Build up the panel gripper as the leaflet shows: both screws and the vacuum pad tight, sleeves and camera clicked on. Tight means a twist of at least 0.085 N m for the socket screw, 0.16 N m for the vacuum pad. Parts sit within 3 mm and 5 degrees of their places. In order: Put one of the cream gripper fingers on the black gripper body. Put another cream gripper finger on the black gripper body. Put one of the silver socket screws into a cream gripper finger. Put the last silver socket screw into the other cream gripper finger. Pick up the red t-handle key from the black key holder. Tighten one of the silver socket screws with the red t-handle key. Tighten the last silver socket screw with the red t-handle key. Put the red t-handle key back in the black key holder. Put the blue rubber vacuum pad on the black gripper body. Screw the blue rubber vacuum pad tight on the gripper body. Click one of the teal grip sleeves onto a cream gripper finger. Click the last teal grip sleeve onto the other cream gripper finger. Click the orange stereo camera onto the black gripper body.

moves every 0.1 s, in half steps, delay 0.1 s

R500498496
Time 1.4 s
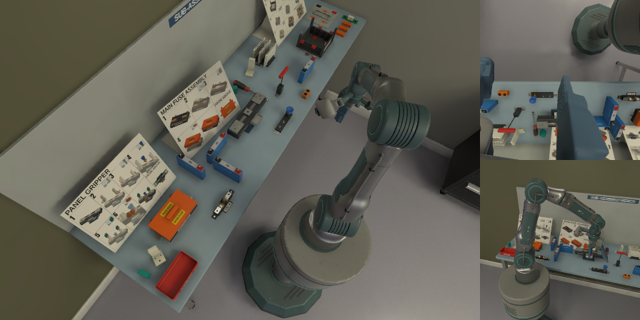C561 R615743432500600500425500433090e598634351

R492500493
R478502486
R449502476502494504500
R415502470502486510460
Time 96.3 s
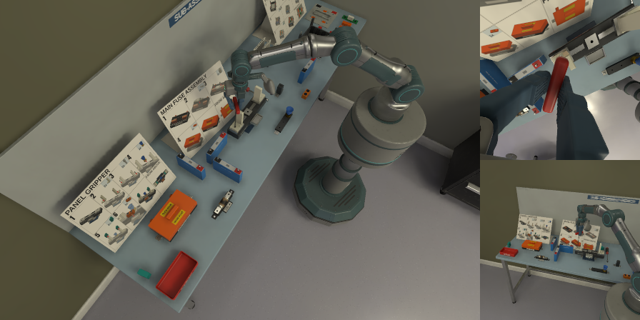C561 R511765463501600500595499530017e604680469

R500498504500408500500
R500496504501432502500
R501496502501464502500
R504496500501486502500
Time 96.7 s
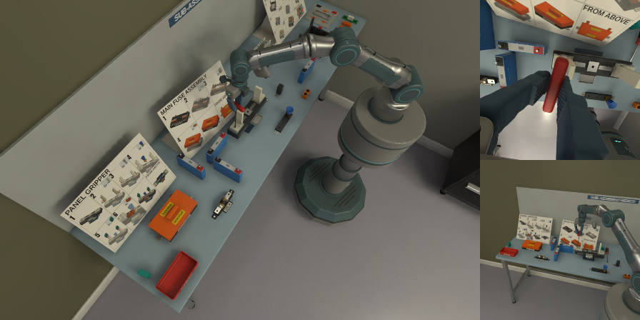C561 R510765464501600500561499579017e603681470

hold
R504498500
R503506501500500500500
R503512501
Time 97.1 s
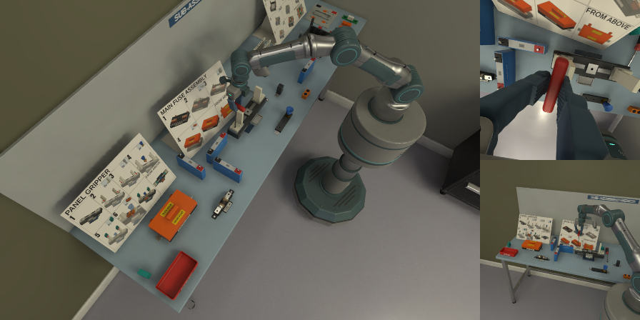C561 R511765464500600501559499581017e604681469

R502510499
hold
hold
R504496500
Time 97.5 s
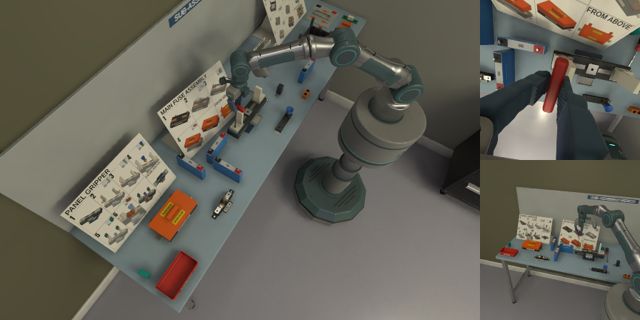C561 R510766464501600501559499581017e603682469

R504488500
R502488499
R501490497
hold
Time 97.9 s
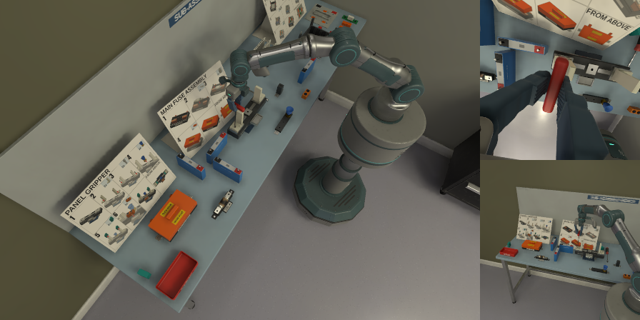C561 R510765464500600500559499581017e603681469

hold
R504504500
R504510500
R504510500
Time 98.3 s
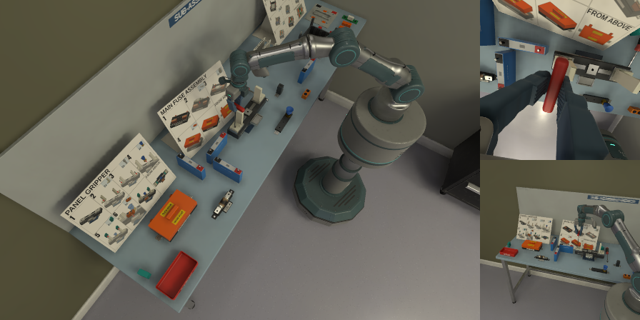C561 R510766464501600500559499581017e603682469

hold
hold
hold
R504500500499500503500
R505502502499504503500
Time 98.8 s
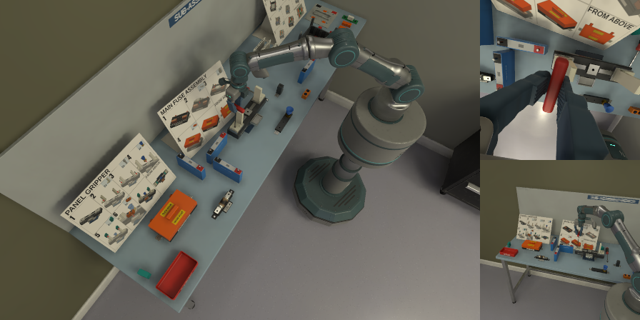C561 R510767464501600500559499581017e603683469

R506502499499524503500
R505502497498550501500
R506502495500584500500
R507502492500604500500
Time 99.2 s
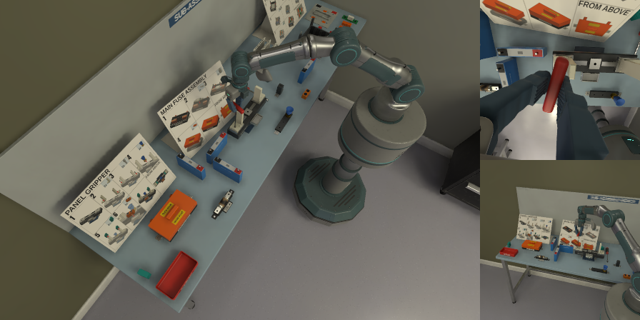C561 R511767464500600500577500564017e603681469

R503496501501468502500
R501496506498422501500
hold
hold
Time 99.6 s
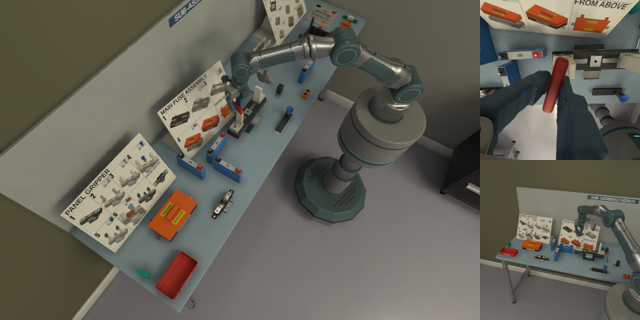C561 R511767464500600499574500568017e604681469

hold
R504498498
R504500498500502500500
R504500498500516500500
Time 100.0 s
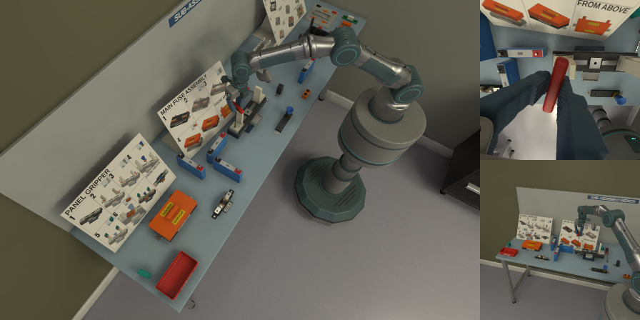C561 R511767464500600500573500568017e604681470

R505500497500530500500
R505500497500538500500
R506500499500540500500
R506500499500540500500
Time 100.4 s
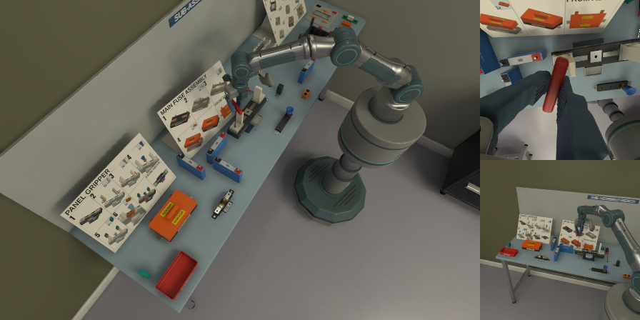C561 R511767464500600500586500551017e604681469

R505500497500540500500
R507500497500540500500
R507500497500540500500
R505500497500540500500
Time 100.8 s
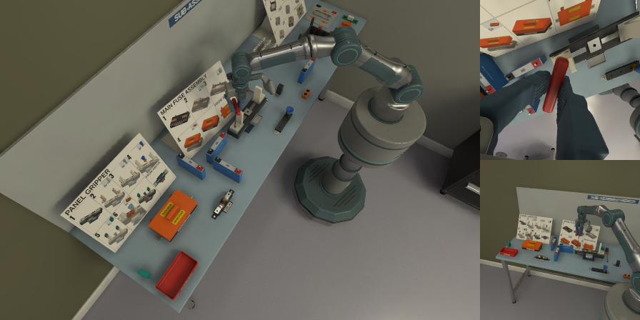C561 R511767463500600500597500525017e604680469

R505500497500536500500
R505500497500524500500
hold
R504500500
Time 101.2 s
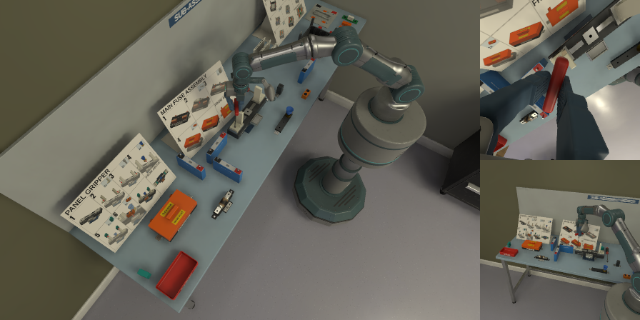C561 R512767463499600501600501504017e604680469

hold
R504500500499504498500
R504500498500524500500
R505500496500550500500
R504500494500582500500
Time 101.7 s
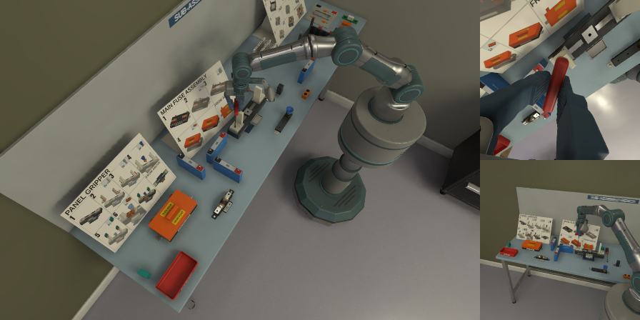C561 R511767463500600500600500498017e604680469

R503500492498608501500
R501500493498620501500
R499500494498622501500
R497500495497624499500
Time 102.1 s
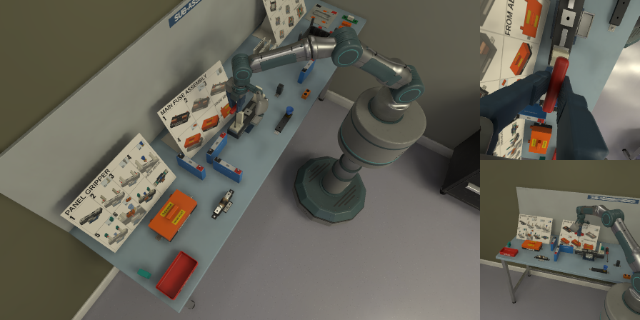C561 R511767461499600501575501434017e604680468

R496500495498624501500
R496500497498622501500
R497500499498622501500
R496500502498624501500
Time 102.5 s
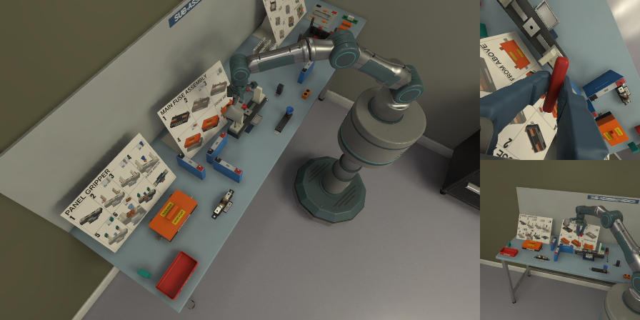C561 R510767461500600501498501400017e603683467

R496500502500624500500
R497500504500624500500
R498500505500622500500
R501500506499622503500
